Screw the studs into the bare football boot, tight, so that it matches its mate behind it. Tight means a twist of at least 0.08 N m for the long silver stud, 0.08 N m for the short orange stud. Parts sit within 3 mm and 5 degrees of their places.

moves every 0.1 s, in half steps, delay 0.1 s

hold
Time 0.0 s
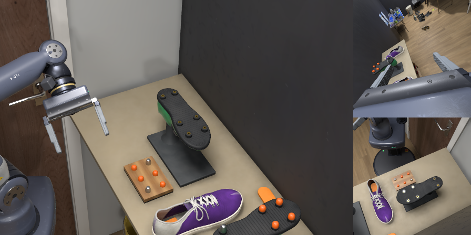C544 R454759492541551425409521465110e374721473

B504502500
B513506500
R504500501 B520509500
B518508500
hold
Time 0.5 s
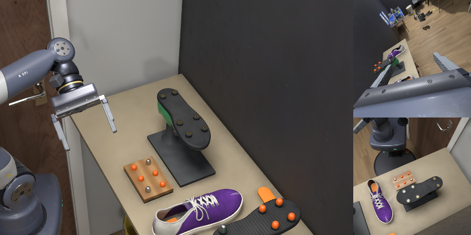C544 R460759496541551425409521465110e378721476

hold
hold
hold
hold
hold
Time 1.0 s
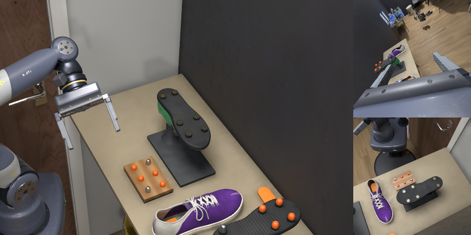C544 R461759496541551425409521465110e380721477

hold
R502504502504502499500
R505512507511504498500
R512532521526508493500
R517550534541516490500
R522562550556524488500
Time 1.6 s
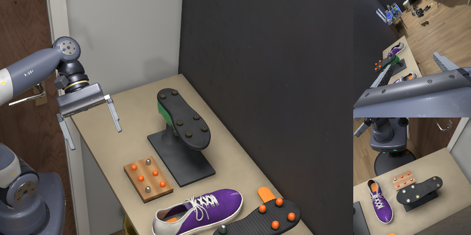C544 R462763498540558429408526470110e381721478

R525566563567532486460
R526564571568538486460
R525556575568544486460
R525546575566546490460
R529538576565550492460
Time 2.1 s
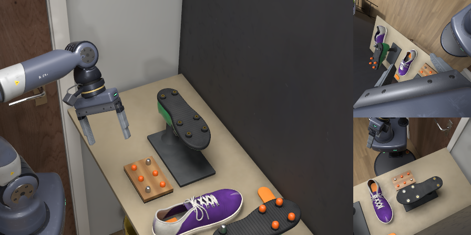C544 R468779515531586460411542520090e384718486

R532530570560552495460
R536526569560554497460
R538522561553552499462
R534520552544548503500
R528524539533536507500
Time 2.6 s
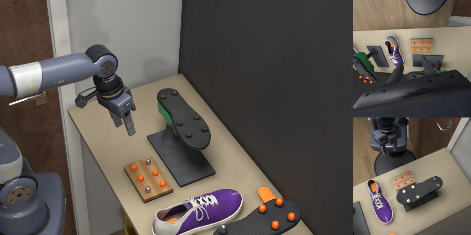C544 R477788534525597498438518577045e390717494

R521526525521526509500
R510520510509514506500
R503510503503504503500
R498504498
hold
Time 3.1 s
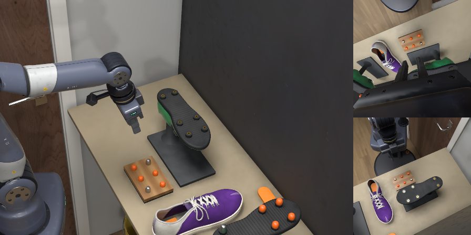C544 R482793541520597510456500590025e396716498

hold
hold
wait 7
R503498505
R507502516500498500500
R517530536503494497500
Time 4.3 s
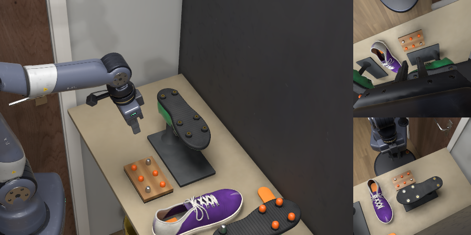C544 R482793541520597510455500589025e396716498

R527562553506494493500
R528592559506494493500
R525606555505494495500
R521616543502496502500
R517622534496500511500
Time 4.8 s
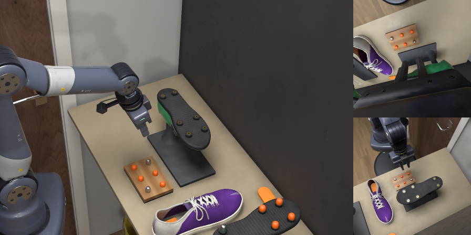C544 R488812554524596514451499587025e410716506

R511614523485502523500
R507602514479502532500
R503582507484502527500
R500558502490504516500
R498530500
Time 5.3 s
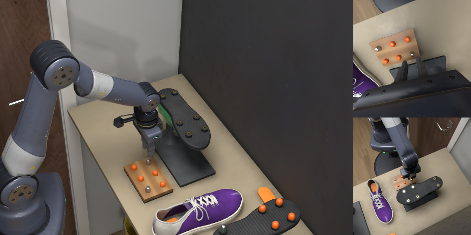C544 R491841560503600502452500587025e436726523

R498514498
R498502498500500500500
hold
hold
hold
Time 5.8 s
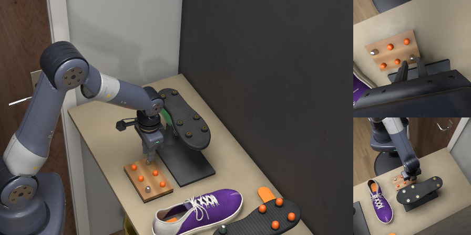C544 R491846561500600500453500588025e440728526

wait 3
R498512498
R498524498
R498532498502500500500
R498532498
R500524498
R500512498500500498475
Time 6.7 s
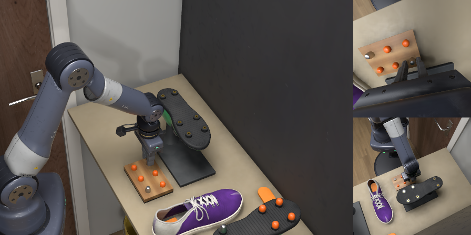C544 R491852560500600500453500588025e443730528

hold
R498500498500500500500
hold
hold
hold
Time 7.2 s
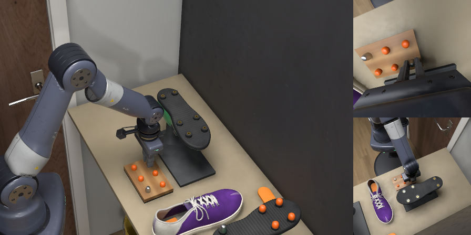C544 R491854560501600500453500588016e444731528

R498488498
R498474498500496498500
R498440500504478493500
R500408502507456485500
R502392502510432473500
R503392505510414463500
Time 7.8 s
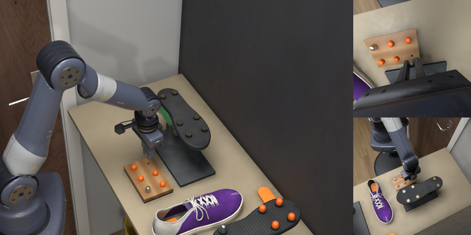C544 R491842561506600504439501579016e436725523

R503406507502406464500
R504418509493402466500
R508428512486398470500
R508434512479398473500
R509440514474400476500
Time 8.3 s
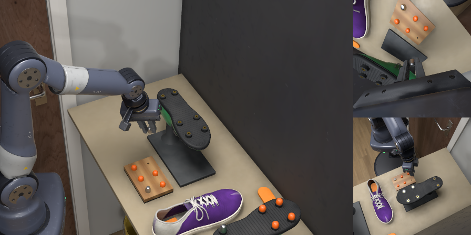C544 R492817563526595519404526503016e417717511

R509440516472398480500
R512442521471400483500
R515440526468398485500
R518442532467396493500
R524442540467396501500
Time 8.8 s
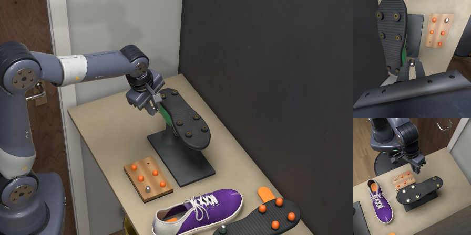C544 R496801569526595519448530420017e415717510

R533448556469402510500
R539456568470408516500
R543478577474422517500
R547502584483434515500
R538522570492460510500
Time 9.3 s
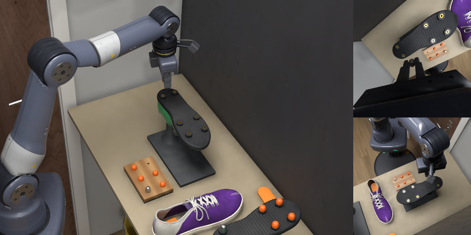C544 R504789585505600504531502405017e436727528

R527532547497482503500
R514526521
R505516507
R500506502
hold
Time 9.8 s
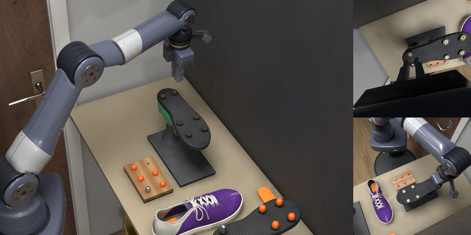C544 R511795597500600500548500412017e447738540

hold
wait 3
R497496495
hold
hold
hold
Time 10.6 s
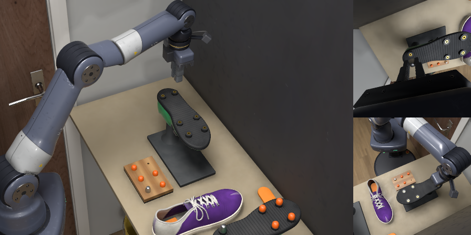C544 R511795597501600501548500412017e446738540

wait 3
R496510499500498500500
R493524503
R493534505
R493538505500498500500
R496538501
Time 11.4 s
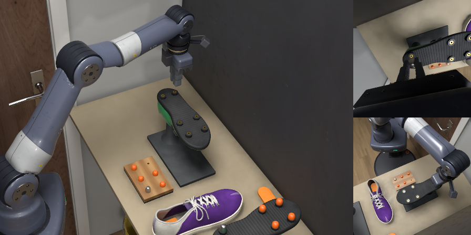C544 R510801598500600500549500413017e446738540

R496534499
R498526498
R498518498
R498510498
R498504498500508500500
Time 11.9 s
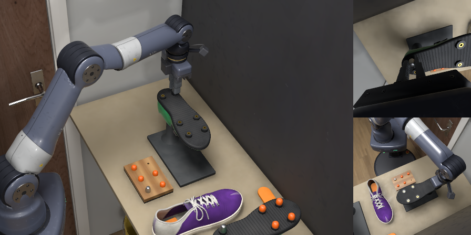C544 R510809598500600500549500413017e447739541

R498502498500546500500
R498502498500588500500
R498502498500608500500
R498502498500614500500
R499502496500614500500
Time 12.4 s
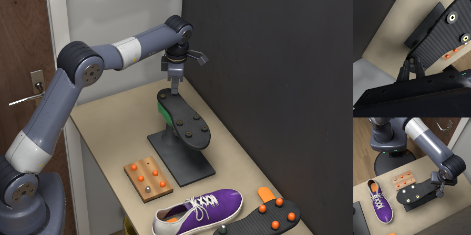C544 R510809598500600500488500401017e447739541

R499502496500614500500
R499502496500612500500
R499502496500614502500
R497502495500614502500
R497502495500612500500
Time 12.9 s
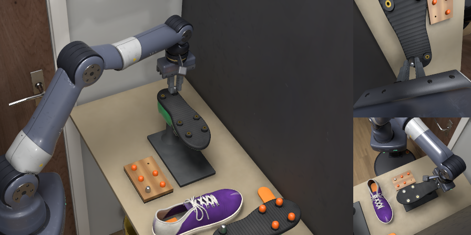C544 R510809598500600501404501471017e447739541

R497502495500612500500
R497502495500612502500
R497502495500614502500
R497502495500616502500
R497502495500612502500
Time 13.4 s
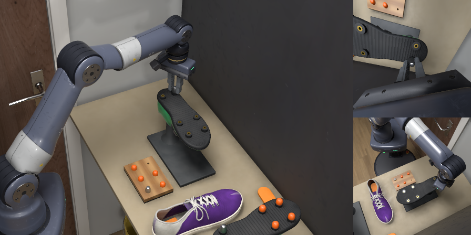C544 R510809598501600501420500560017e447739541

R497500495500612502500
R497500495500614502500
R497500495500614502500
R497500497500612500500
R497500497500614500500
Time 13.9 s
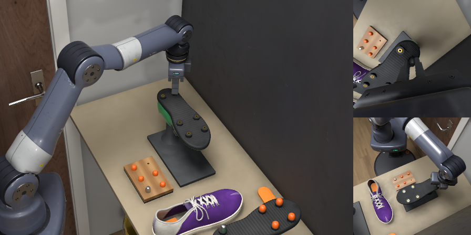C544 R510809598500600500511500599017e447739541

R497500497500612502500
R497500497500614502500
R497500497500614500500
R497500497500614500500
R497500497500612500500
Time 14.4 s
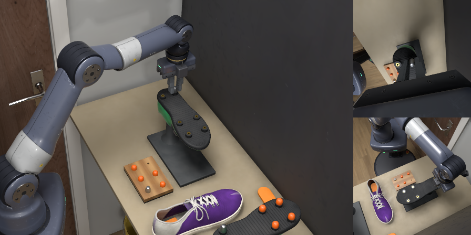C544 R510809598501600500592499540017e447739541

R497500497500612500500
R497500497500612500500
R497500497500604500500
R498500498500568500500
R498500498500524500500
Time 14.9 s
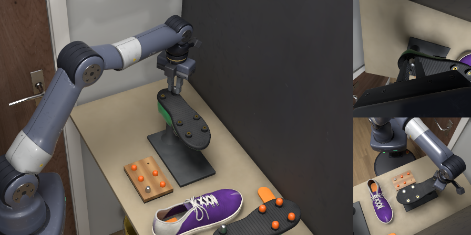C544 R510809598501600500584500446017e447739541

hold
hold
R498500498500500500510
R498500498500494500508
R498498498500452500500
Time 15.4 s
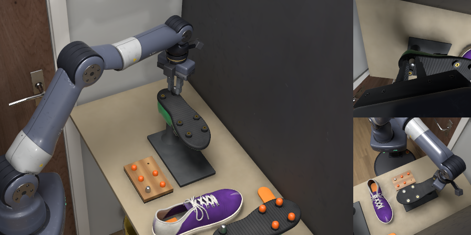C544 R510809598500600500582500443024e447739541

R498496498500406500500
R498496498500384500500
R498498498500380500500
R498498498502380500500
R498498498502380500500
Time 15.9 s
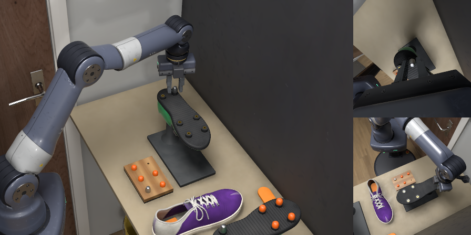C544 R510809598500600500596500529025e447739541

R498498498500378500500
R498498498500380500500
R498498498500382500500
R498498498500378500500
R498498498500380500500
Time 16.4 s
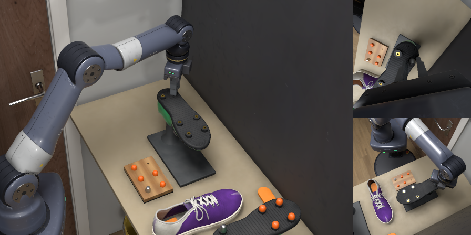C544 R510809598500600500516500599025e447739541

R498498498500378500500
R498498498500378500500
R498498498500380500500
R498498498500380500500
R498498498500380500500
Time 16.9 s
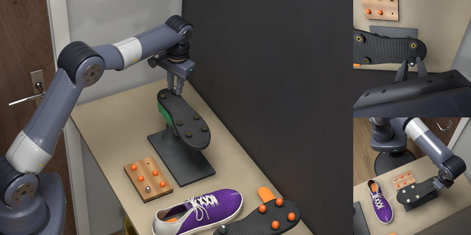C544 R510809598500600500417500556025e447739541

R498498498502382500500
R498500498502378500500
R498498498500378500500
R498498498500378498500
R497498497500382498500
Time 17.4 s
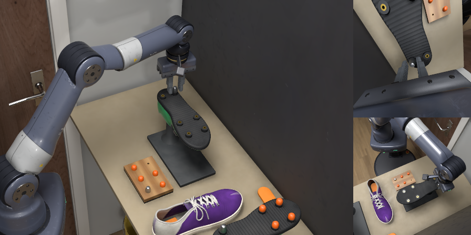C544 R510809598500600500420500440025e447739541

R497498497500390500475
R498498500500428500500
R500500498500480500500
R498498498500544500500
R498498498500594500500
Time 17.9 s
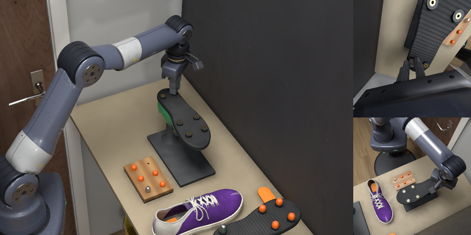C544 R510809598500600500456500410016e447739541

R498498498500616500500
R498498498500622500500
R498498498500620500500
R498498498500620500500
R498498498500618500500
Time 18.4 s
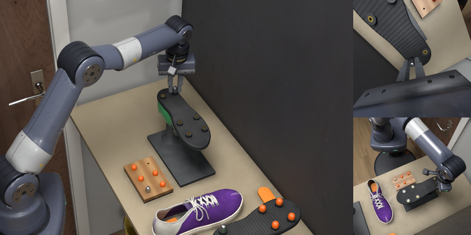C544 R510809598500600500400500497016e447739541

R498498498500620500500
R498498498500620500500
R498498498500620500500
R498498498500620500500
R498500498500620500500
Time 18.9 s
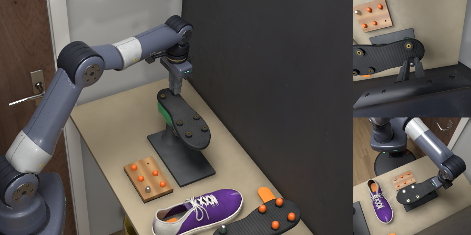C544 R510809598500600500453500589016e447739541

R498500498500620500500
R498500498500620500500
R498500498500620500500
R498500498500620500500
R498500498500620500500
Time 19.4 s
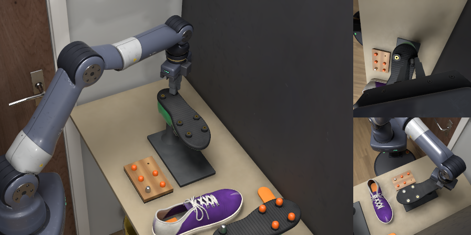C544 R510809598500600500559500581016e447739541

R498500498500620500500
R498500498500620500500
R498500498500622500500
R498500498500620500500
R498500498500612500500
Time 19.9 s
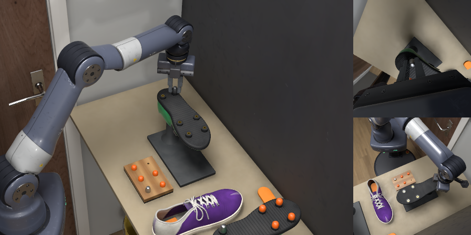C544 R510809598500600500598500481016e447739541

R498500498500570500500
R498500498500528500500
hold
hold
R498500498500500500510
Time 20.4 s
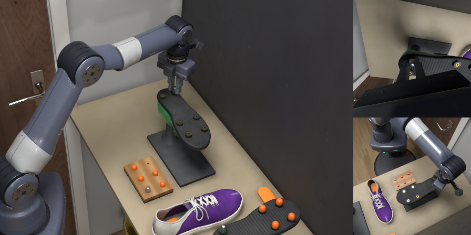C544 R510809598500600500581500442016e447739541

R498500498500492500508
R498500498500450500500
R498498498500404500500
R498496498500384500500
R498496498502380500500
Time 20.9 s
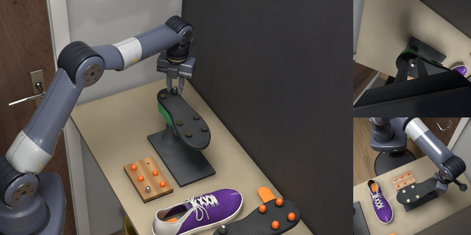C544 R510809598500600500599500486024e447739541

R498498498502382500500
R498498498500382500500
R498498498500378500500
R498498498500380500500
R498498498500380500500
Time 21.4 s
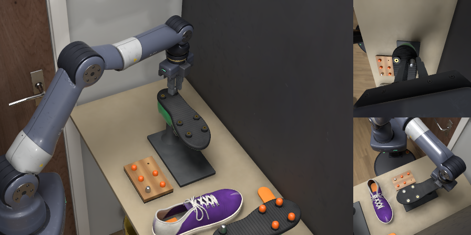C544 R510809598500600500556500583024e447739541

R498498498500380500500
R498498498500378500500
R498498498502378500500
R498498498502382500500
R498498498500380500500
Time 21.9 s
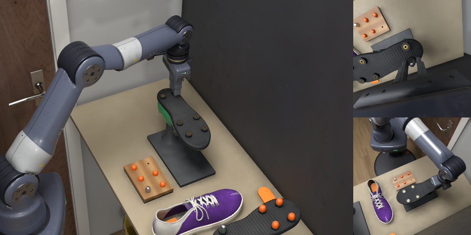C544 R510809598500600500450500586024e447739541

R498498498500382500500
R497500497500380500500
R498500498500378498500
R498498498500380498500
R498496498500380500500
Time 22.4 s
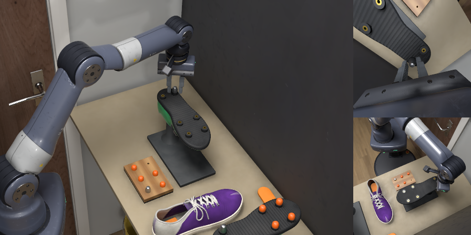C544 R510809598500600500400500493024e447739541

R498498498500380500500
R498498498500378500500
R498498498500386500476
R498498498500430500500
R498500498500480500500
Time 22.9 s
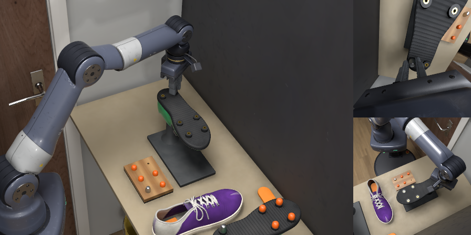C544 R510809598500600500457500410017e447739541

R498498498500544500500
R498500498500594500500
R498500498500616500500
R498500498500620500500
R498500498500622500500
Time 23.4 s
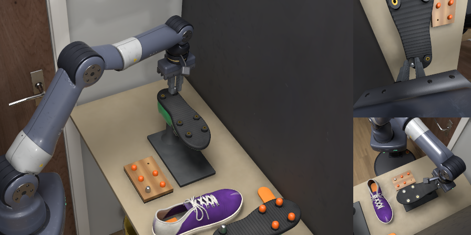C544 R510809598500600500407500464017e447739541

R498500498500620500500
R498500498500620500500
R498500498500622500500
R498500498500618500500
R498500498500620500500
